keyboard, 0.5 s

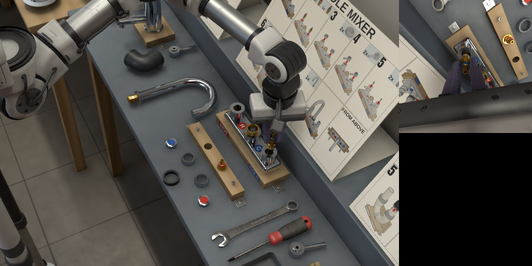R 163 976 795, 0 100 0, -99 0 -10, 16. Base. Camera 1108, 0 77 64, 100 0 0

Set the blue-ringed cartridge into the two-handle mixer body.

> d1 f17 w3 x16
